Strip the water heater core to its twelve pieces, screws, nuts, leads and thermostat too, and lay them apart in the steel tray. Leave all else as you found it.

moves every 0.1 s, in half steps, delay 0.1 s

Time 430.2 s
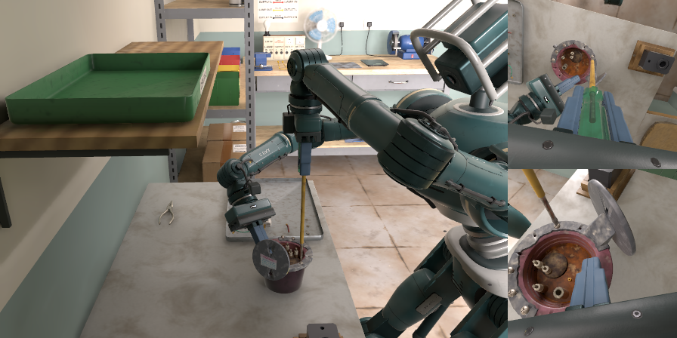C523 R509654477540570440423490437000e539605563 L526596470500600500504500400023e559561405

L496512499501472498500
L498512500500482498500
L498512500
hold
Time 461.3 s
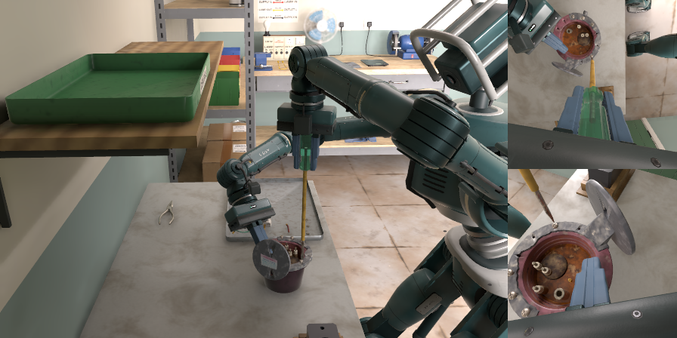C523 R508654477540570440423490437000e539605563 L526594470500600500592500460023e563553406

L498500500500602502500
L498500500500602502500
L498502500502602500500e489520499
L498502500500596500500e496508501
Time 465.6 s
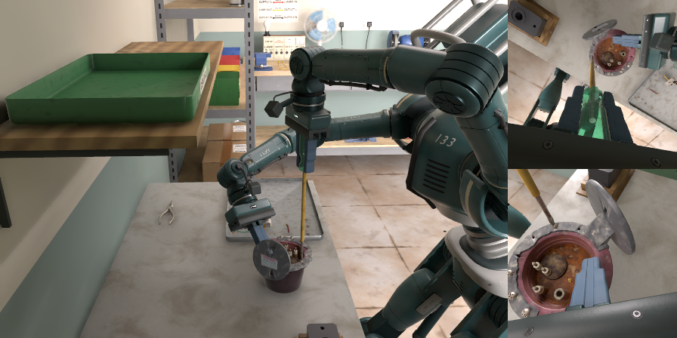C523 R509654477540570440423490437000e539606563 L527595471499600500462500593023e575536414

hold
L498514499501504498500
L498506500501542498500
L498498499502584500500e484520485
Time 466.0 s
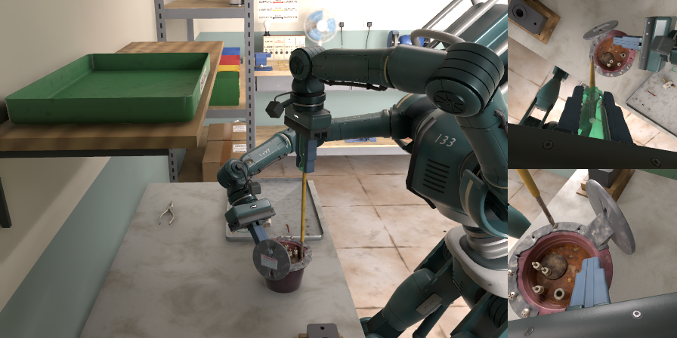C523 R509654477540570440423490437000e539606563 L527595471499600500466500594023e574537413

L500494498502600500500
L500494498502602500500
L498498499500602502500
L498500499500604502500e483522488
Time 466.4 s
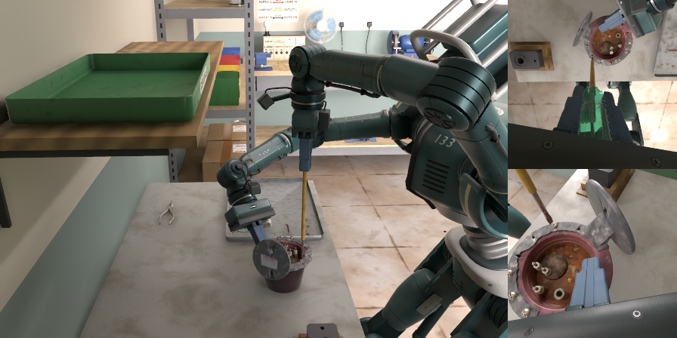C523 R508654477540570440423490437000e539606563 L526594470500600501540499592023e570543409

L500500498500604500500
L500500498500602500500
L498502499502602500500e484524492
L498502499502602500500
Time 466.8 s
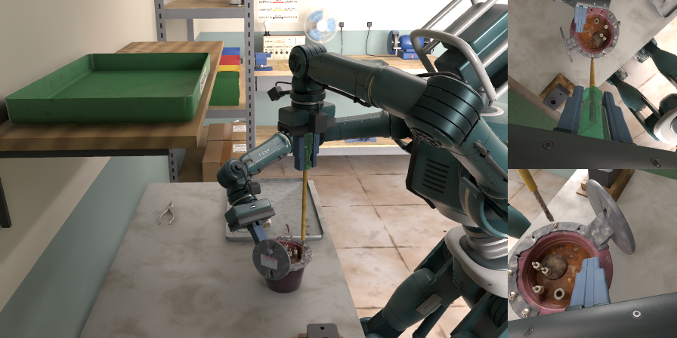C523 R508654477540570440423490437000e539605563 L527594470500600500589500546023e567547407

L498500499500602502500
L500500500500602502500
L498502500500602500500e487520497
L498502499500604500500
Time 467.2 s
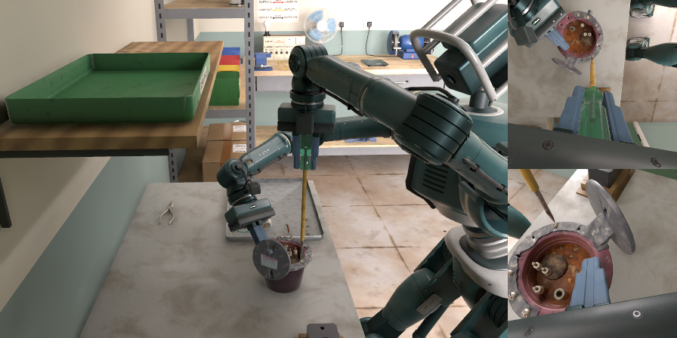C523 R508654477540570440423490437000e539605563 L526594470500600500595501469023e564552406

L498500500500604500500
L498500500502602500500e487520499
L496502501502602500500
L498502500500596500500
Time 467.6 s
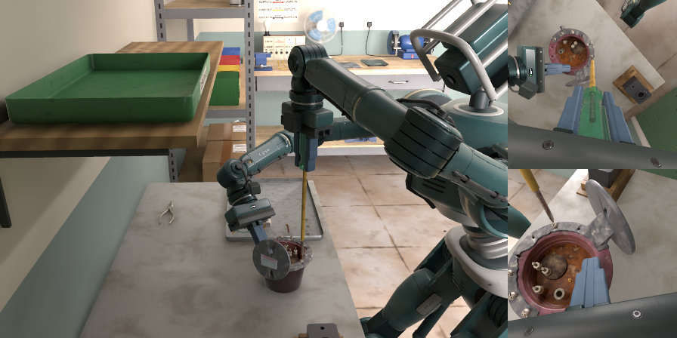C523 R508654477540570440423490437000e539605563 L526594470500600500545500411023e561557405

L498502500500558500500
L498502500500520500500
hold
L500500500
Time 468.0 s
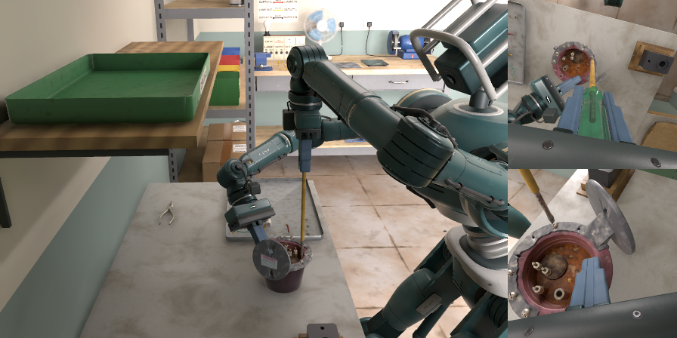C523 R508654477540570440423490437000e539605563 L526594470500600500501500400023e559560406

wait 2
L498502500
hold
L498504500
L498506500
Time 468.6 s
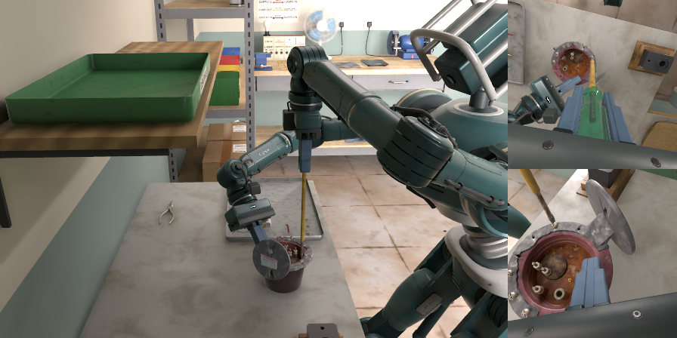C523 R508654477540570440423490437000e539605563 L526594470500600500501500400023e559560406

L498508500
L498510500500498500500
L498512500500488500500
L498512500500476500500e505494497
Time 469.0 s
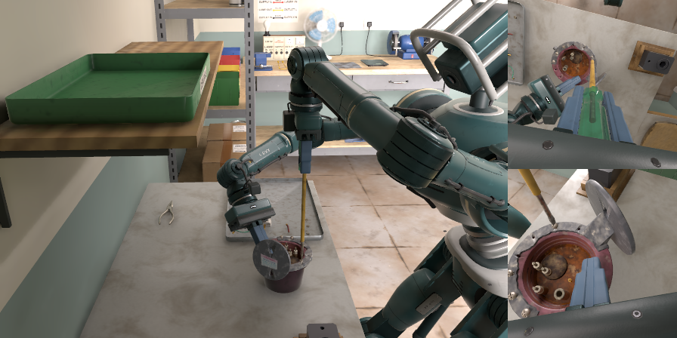C523 R509654477540570440423490437000e539605563 L526595470500600500503500400023e559560406

L498512499500472500500
L498512499500472500500
L498512500500482500500
hold
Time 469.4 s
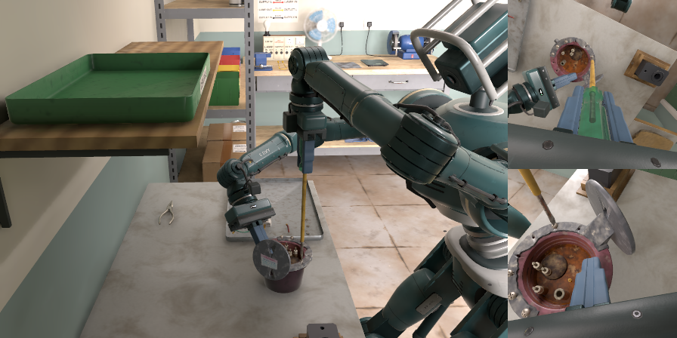C523 R509654477540570440423490437000e539605563 L526595470500600500521500402023e560559405

hold
hold
L498512499500452498500
L498514499500406498500
L498514499500390498500e514480499
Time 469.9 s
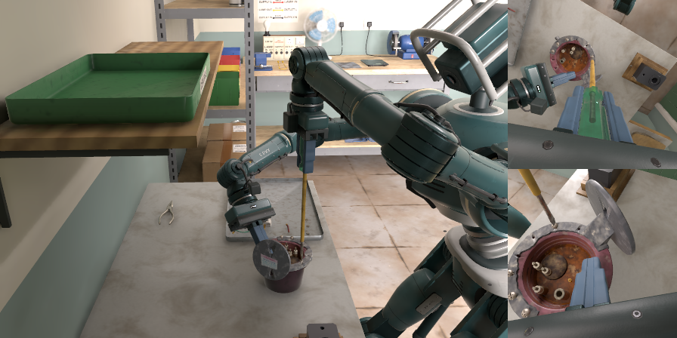C523 R509654477540570440423490437000e539605563 L526595470499600500545500411023e561557405

L498516499500388498500e515478500
L498516500500388498500e513480501
L498516500500388498500e513480503
L498516500500388498500e513480503
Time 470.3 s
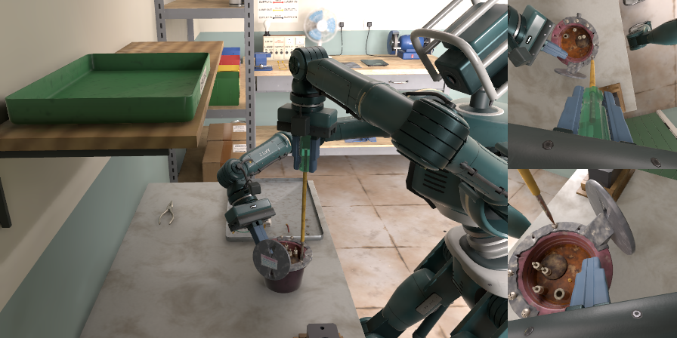C523 R509654477540570440423490437000e539605563 L527595470500600500593501463023e563553406

L498516500500388498500e514478505
L498516500500388498500e514478507
L498516500500388498500e515478509
L496516501500388498500e515476511
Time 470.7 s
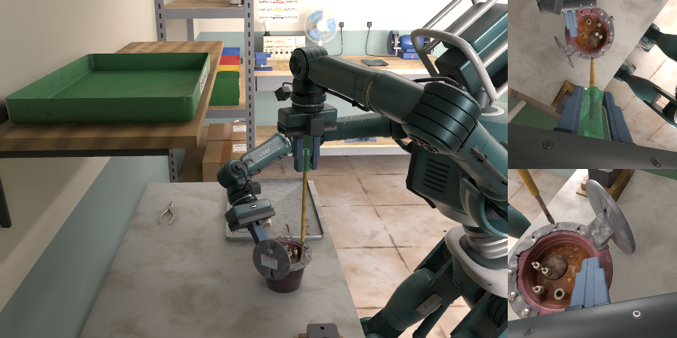C523 R509654477540570440423490437000e539605563 L527595470499600501590500543023e567547407

L496516501500386498500e516476513
L496516501500388498500e516476515
L498516500500388498500e518476516
L496516501500386498500e519474518
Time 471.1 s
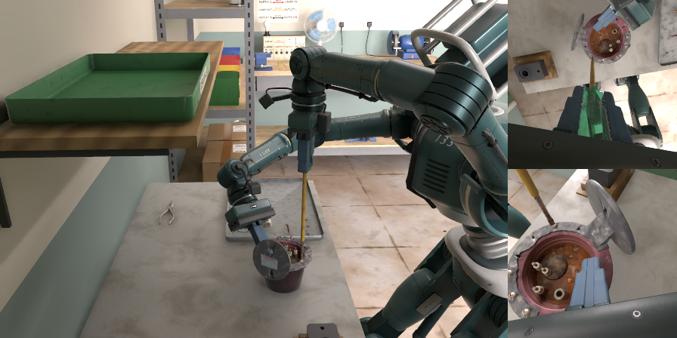C523 R509654477540570440423490437000e539606563 L527595470499600500518500598023e572540411

L496516501500388498500e517474520
L496516501500388498500e518476522
L496516501500388498500e517480520
L496516499500388498500e507490513
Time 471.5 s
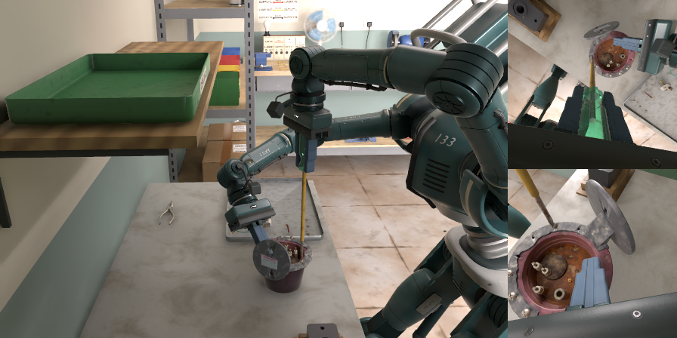C523 R509654477540570440423490437000e539606563 L526595471499600500439499579023e577534415

L496516499500396498500e498502500
L498516499501434498500e493506496
hold
hold
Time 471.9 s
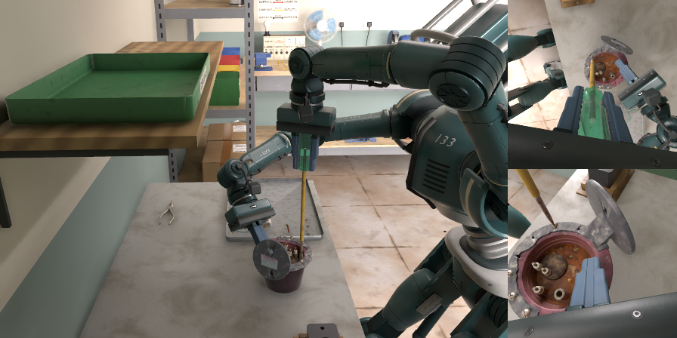C523 R509654477540570440423490437000e539606563 L526595471499600500406499533023e577534415

hold
L498506500500542498500
L498496500500586500500
L498494500502602500500
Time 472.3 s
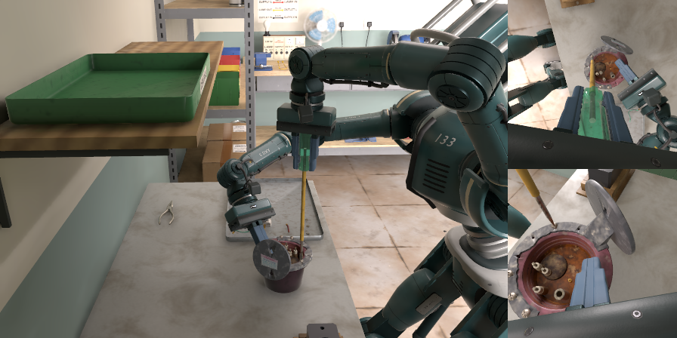C523 R509654477540570440423490437000e539605563 L526594471499600500410500544023e576535415

L500496500502602500500
L500498500500602500500e482524486
L500500500500602500500
L498500500502602501500
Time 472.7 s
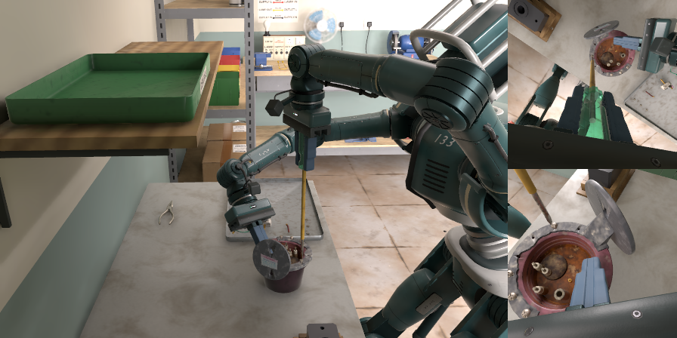C523 R508654477540570440423490437000e539605563 L526594471500600500467500594023e571541411

L498500499502604501500e483524488
L500500498500604500500
L500502500500602500500
L500502500502602500500e485522491
